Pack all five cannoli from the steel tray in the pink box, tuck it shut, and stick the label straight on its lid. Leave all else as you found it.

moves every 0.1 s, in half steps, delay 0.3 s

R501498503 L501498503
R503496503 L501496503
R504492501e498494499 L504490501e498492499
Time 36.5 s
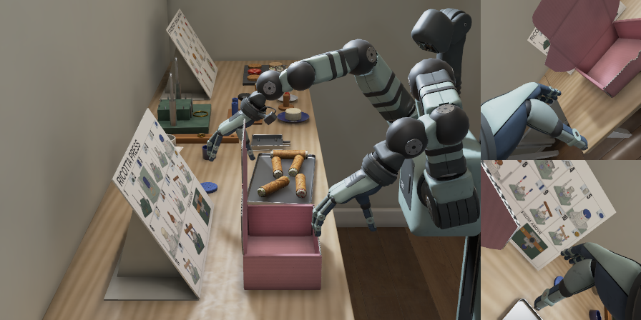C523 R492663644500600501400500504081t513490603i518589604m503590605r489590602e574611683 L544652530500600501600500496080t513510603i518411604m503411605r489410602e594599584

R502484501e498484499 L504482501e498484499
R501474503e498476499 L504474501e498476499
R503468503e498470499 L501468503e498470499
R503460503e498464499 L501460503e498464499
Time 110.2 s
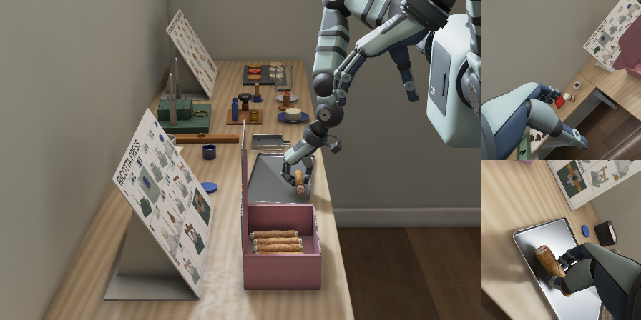C523 R537686665513598513401514496019t513524604i517556605m504556605r490556602e564574697 L545574480500600501600500497080t513510603i518411604m503411605r489410602e595521533

R489460441501466503500
R490466439499464502500
R492472440499464502500
R491472435499464504500
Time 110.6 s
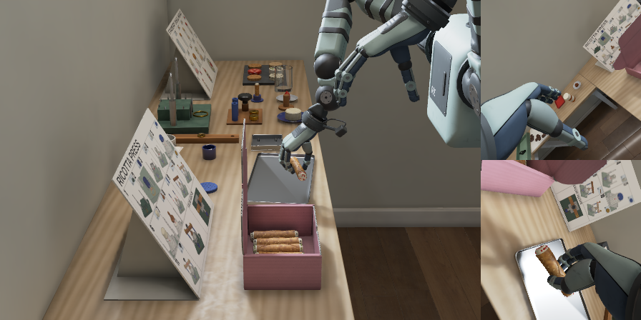C523 R535674654508598516405512473019t513525604i517555605m504556605r490556602e565566693 L546574480500600501600500497080t513510603i518411604m503411605r489410602e594521533

R494474434497466501500
R495476430498464499500e485490471
R497480425500464500500e479492463
R499486421500466500500
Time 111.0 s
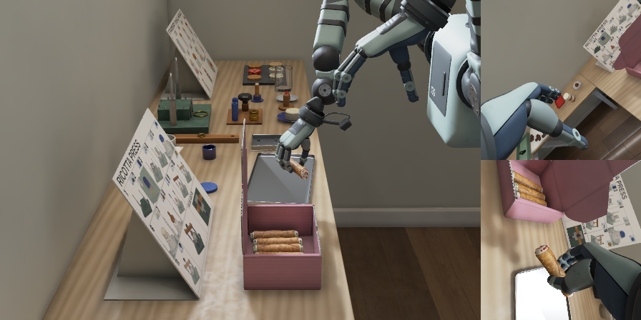C523 R532668641502599517415510448019t513525604i517555605m504556605r490556602e562562687 L545574480500600501600500497080t513510603i518411604m503411605r489410602e594521533

R499490415501466498500
R496494409500464500500
R494496404497464501500
R491498407496464501500
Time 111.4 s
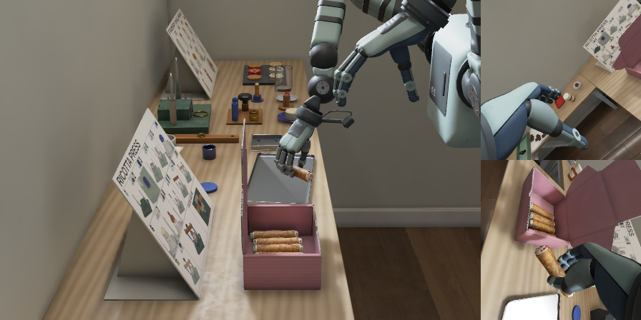C523 R531665624498599517432511427019t513525604i517555605m504556605r490555602e557560677 L545574480500600501600500497080t513510603i518411604m503411605r489410602e594521533

R484498407496464501500
R482498408495464502500e477524445
R480498408492466504500e479528452
R477500409492466504500
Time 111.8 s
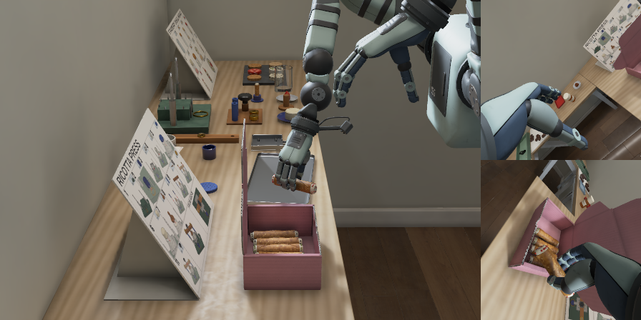C523 R528664603493599514455510411019t513525604i517555605m504556605r490555602e551562663 L545574480500600501600500497080t513510603i518411604m503411605r489410602e595521533

R477514411493466502500
R477530415493466502500
R480554431493472502500
R486576450494480500500
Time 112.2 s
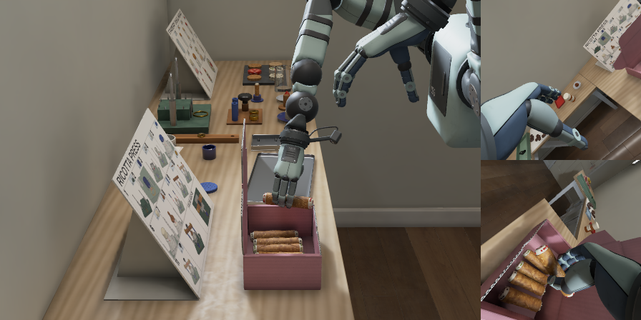C523 R523665582489599507480505402019t513525604i517555605m504556605r490555602e546569650 L545574480500600501600500497080t513510603i518411604m503411605r489410602e594521533

R493584472496488501500
R497578486497494501500
R499564496
R502548501499498502500t499509498m500497500r499498499
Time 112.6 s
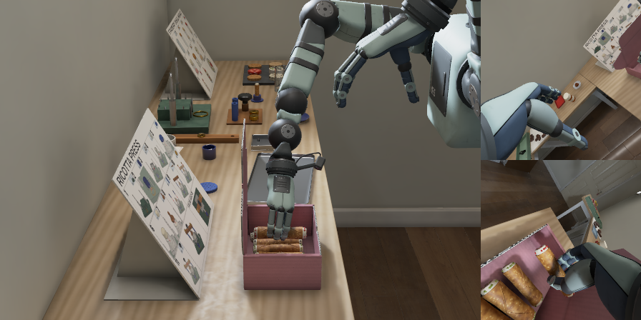C523 R518679567488599501499501400019t513525604i517555605m504556605r490555602e544585638 L545574479500600501600500497080t513510603i518411604m503411605r489410602e595521533

R502526505
R503510510
R501500509
hold
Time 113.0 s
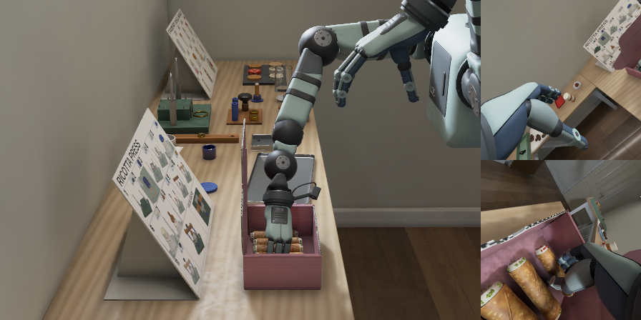C523 R518692566488599500502500400019t512524604i517555605m503556605r489555602e544594635 L545574480500600501600500497080t513510603i518411604m503411605r489410602e595521533

hold
hold
Rt500510497i501494499m500497499r501500500
hold
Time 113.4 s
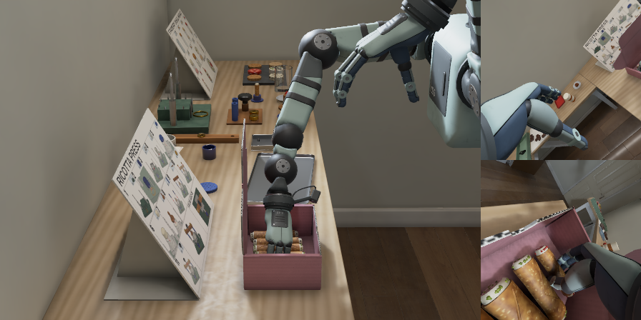C523 R518693567487599500502500400018t512524604i517555605m503555605r489555601e544594636 L545574480500600501600500497080t513510603i518411604m503411605r489410602e595521533

R503498503
hold
hold
R503498503
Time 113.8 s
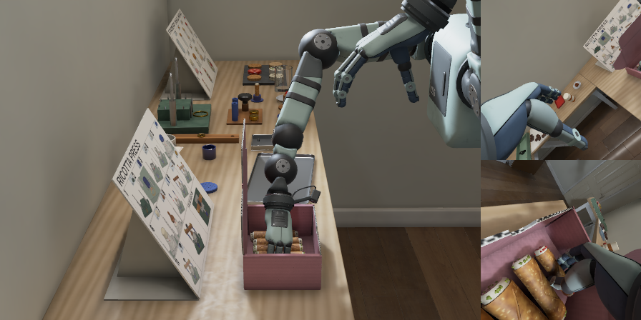C523 R518693567487599500502500400018t512525604i519555605m503555605r490555602e544594636 L545574480500600501600500497080t513510603i518411604m503411605r489410602e595521533

Re499508508
hold
hold
hold
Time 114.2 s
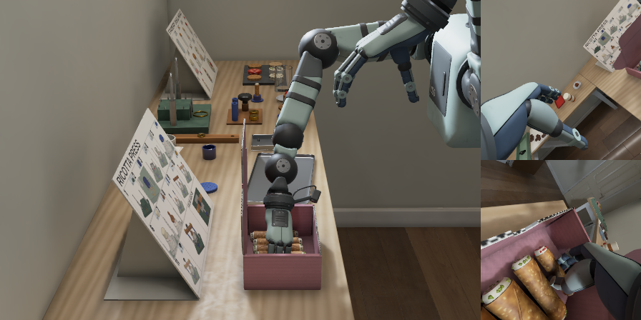C523 R518692567487599500502500400018t512525604i519555605m503555605r490556602e543595637 L545574480500600501600500497080t513510603i518411604m503411605r489410602e595521533

Rt501508498i499495499
Rt500503499i500498499m500499499
Rt500499500i501500500m500501500r500501500
Ri500501500
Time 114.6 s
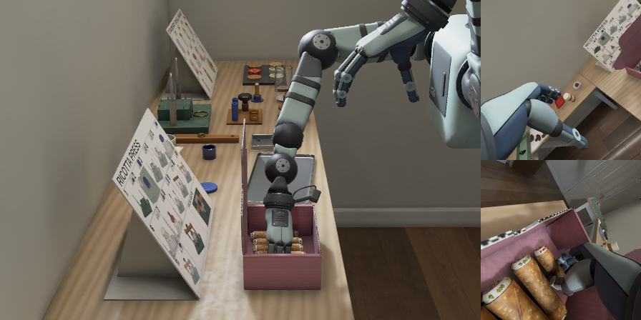C523 R518692567487599500502500400018t512525604i518555605m503555605r490556602e543595637 L545574480500600501600500497080t513510603i518411604m503411605r489410602e595521533

Ri500501500m500501500r500501500
R501498503t500499500i500501500m500501500r500501500
Rt500498500i500502500m500502500r500503500
Rt500496500i500504500m500504500r500504500
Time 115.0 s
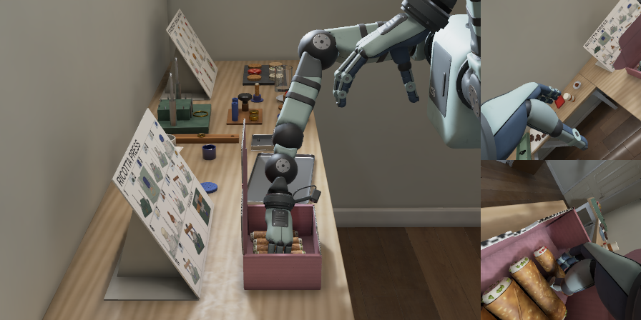C523 R518693567487599500502500400022t512523604i519557605m503557605r490557602e543595637 L545574480500600501600500497080t513510603i518411604m503411605r489410602e595521533

Rt500496500m500503500r500503500
Rt500496500i500501500r500501500
R501496503i500499500 L500498500t500499500i500501500m500501500r500501500
R503476503t500497500 L473502480497508497500t500496501i500504501m500505500r500505500e496504464
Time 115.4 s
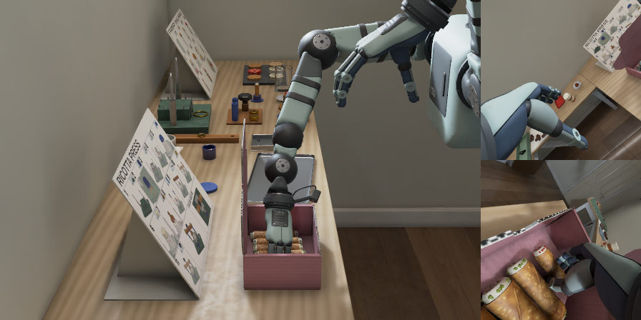C523 R518692567487599500502500400028t512520604i519560605m503561605r490560602e543595637 L545574480500600501600500497080t513510603i518411604m503411605r489410602e595521533

R503446503 L440506455494518494500t500493501i500507501m500508500r500508500e485516424
R502420507500496500500t500499500 L420510439490522492500t500491501i500509501m500510500r500510500e469534402
R503410510502494501500t501501500i499501500 L417514436490520492500t500489500i500510500m500510500r500510500e462548399
R503434510500494500500 L445508459493514495500t500489500i500510500m500510500r500510500e483534428
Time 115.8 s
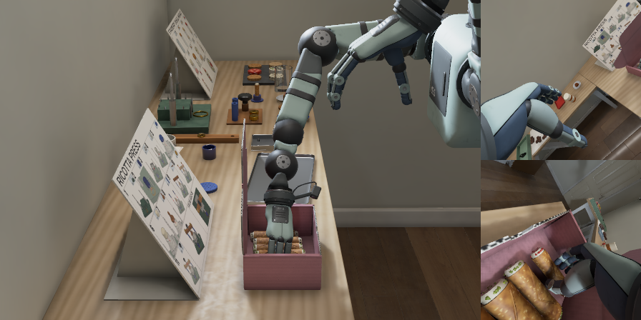C523 R518687568487599500502500400030t512517604i519559605m503561605r490560602e543590638 L539575475503600498599497490078t513506604i518416605m503415605r490415602e593523525

R504474506500498500500r500501500 L485500488t500489500i500510500m500511500r500510500e509508474
L504492506t500489500i500511500m500511500r500511500e523494495
Lt500489500i500511500m500511500r500511500e525494496
Lt500489500i500510500m500510500r500510500e523496495
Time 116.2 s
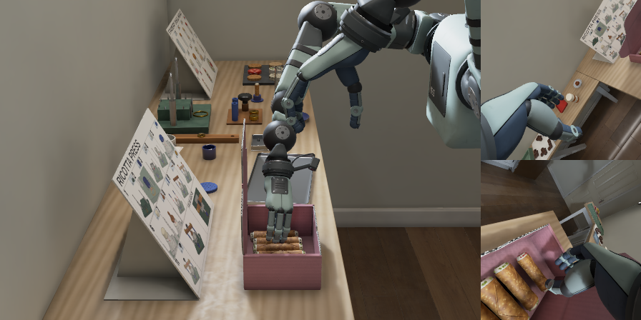C523 R518674569487599500505501400030t512518604i518560605m503561605r490560602e544580642 L526578464507600494598492480055t513494605i518427606m503427605r490426602e589529511

R502478507500494500500t500503500i500497500m500497500r500497500 L483504489498508499500t500493499i500505499m500502499r500505500
R503438520501486503500t500504500i500498500m500498500 L448512468493520495500t500502500i500502500m500501500r500501500
R504418536502478505500t500501500i500499500r500500501 L433516461489530494500t500501500i500501500m500502500r500502500
R506424549502470507500t500501500m500499500r500499500 L441514475488534498500t500498500m500501500
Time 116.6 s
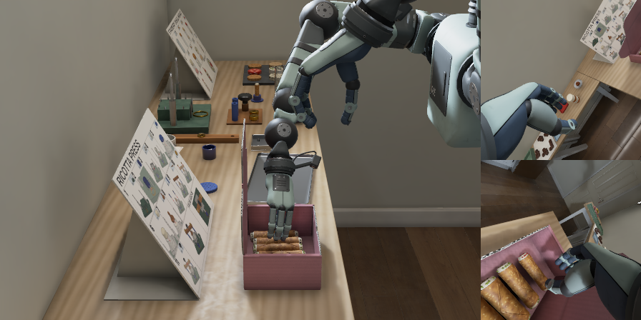C523 R519672570487599500507501400029t513519604i518560605m503560605r490561602e544578643 L525577465506600492597492478027t513480604i518441605m503440605r490440602e595529508

R511436559500466506500t500505499i500497499m500497499r500499500 L458510491489534500500t501483496i500509498m500504499
R512446562500466506500t500501500i500499500m500499500 L471504504489534500500t500499500i500501500m500501500
R509452563502466507500t500499500 L479504512491534501500t500498500i500501500m500501500
R506456561502466507500 L482508515493536502500t499506502i500496501
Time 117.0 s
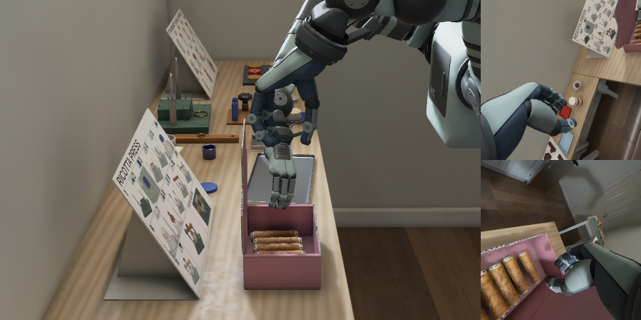C523 R519656579482598497527502404024t513522604i518558605m503558605r490559602e548563651 L512581457506598483589487455021t513477604i518444605m503441605r490442602e584543494

R501456558501466504500 L485510518492536504500t500503501
R497454563502466505500 L488510521492536504500
R493452568502466505500 L492506527495536502500
R486448574503466503500 L495504532495536502500e494500504
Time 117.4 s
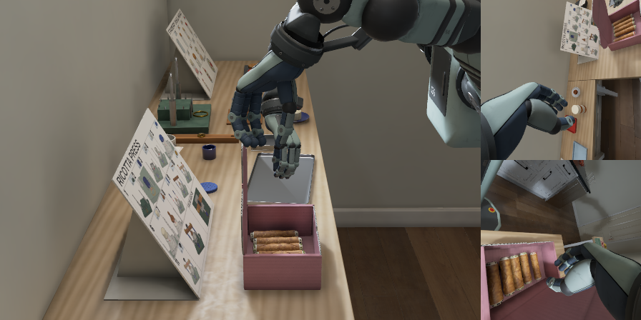C523 R520647591479597493548504413024t512521604i518558605m503558605r490558602e552557657 L507582459501597477576484437022t513477604i518443605m503442605r490442602e580550491

R475448574503466503500 L498504535494536504500e503486510
R465450574503466503500 L503504539496536505500e504488508
R454460564502466505500 L505506538498536506500e503492503
R442476549500466506500 L504506537498536506500e501496503
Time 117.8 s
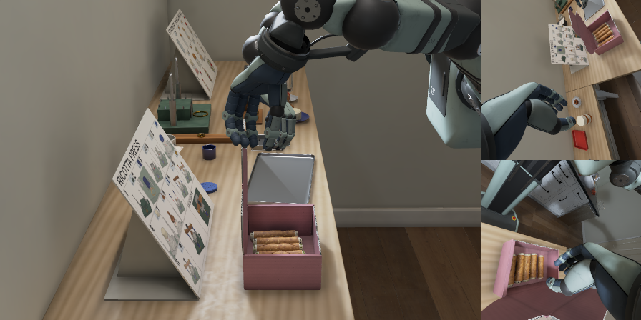C523 R517636605478597489569507428024t512521604i518558605m503558605r490558602e557550662 L504584464492596474556483419023t513478605i518442605m503442605r490442602e578551491

R437496533498468506500 L504506537496536505500
R438518520496472505500 L507506541498536506500
R455522512496480505500 L508504543499536504500
R483512507 L508506543499538504500
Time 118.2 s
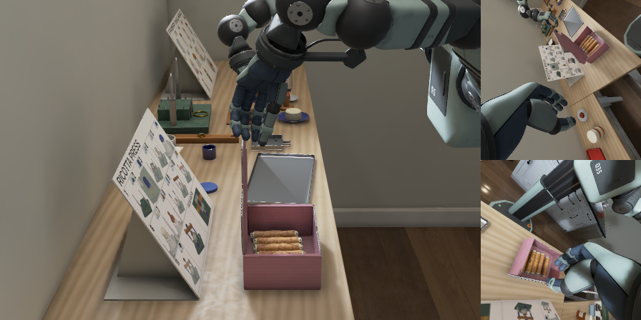C523 R504629618478596482586511451024t512521604i518558605m503558605r490558602e554554660 L504585473479595476529483406023t513478605i518442605m503442605r490442602e579548492

L510508542501538504500
L510508542501536504500
L509512541501536504500
L503516544501536504500
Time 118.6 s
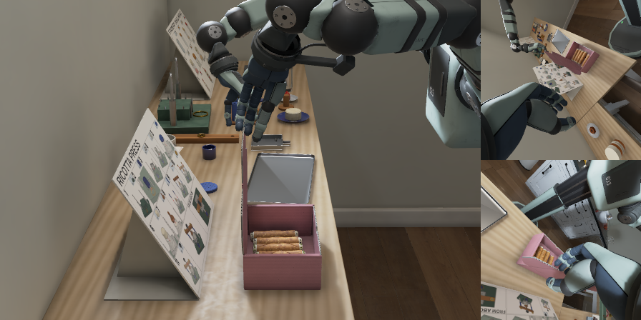C523 R497632619478595478590511458024t512521604i518558605m503558605r490558602e550561658 L504587483469594483502483402023t513478605i518442605m503442605r490442602e579548492

R499500502 L502518543501536503500
L499518544501538503500
L500522542501538503500
L502524543502536501500
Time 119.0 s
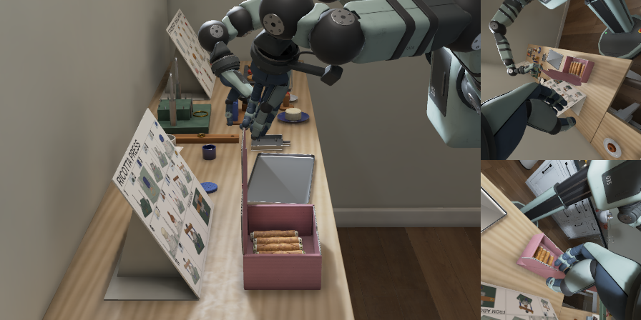C523 R497632619478595478590512458024t512521604i518558605m503558605r490558602e550561658 L505590492463593493475483405023t513478605i518442605m503442605r490442602e577550493

L499528544502536501500
L496534545502538501500
L494540547503538499500
L489544547501536498500
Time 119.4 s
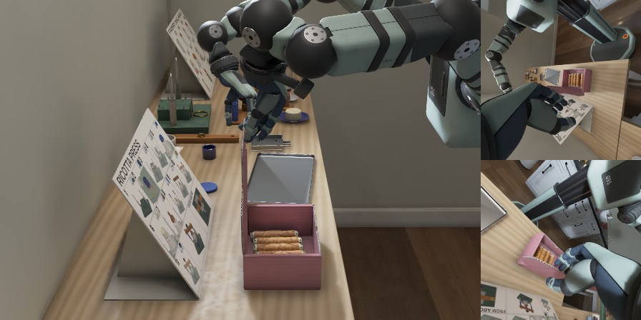C523 R497632619478595478590512458024t512521604i518558605m503558605r490558602e550561658 L504595500462592504453484413023t513478605i518442605m503442605r490442602e574552493

L485554548499538497500
L482564549499538496500
L480574550498536495500
L475584551496536494500
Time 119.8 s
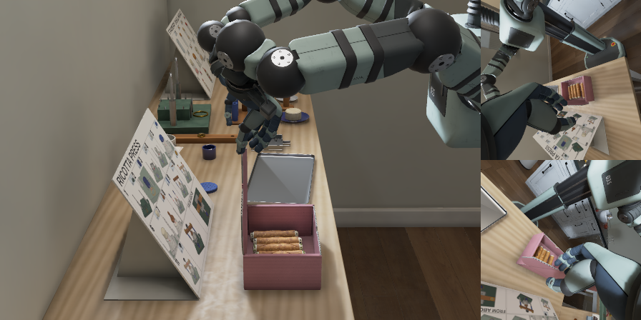C523 R497632619478595478590512458024t512521604i518558605m503558605r490558602e550561658 L501606511466593517427485433023t513478605i518442605m503442605r490442602e564559497

L476586549496534494500
L481580540496528494500e453558547
L488558528497518497500e469536538
L499524515e486520516
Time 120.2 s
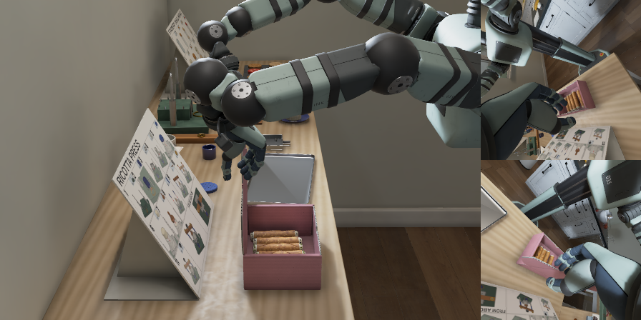C523 R497632619478595478590512458024t512521604i518558605m503558605r490558602e550561658 L496624522476594523411488456023t513478605i518442605m503442605r490442602e552571506

L505502504499502502500e494510504
Le497504503
hold
hold
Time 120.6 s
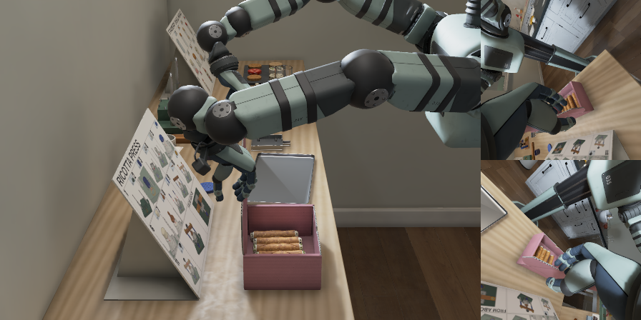C523 R497632619478595478590512458024t512521604i518558605m503558605r490558602e550560658 L494632525480595524407489464023t513478605i518442605m503442605r490442602e549575510

hold
hold
L508496503
R504500501 L509496503
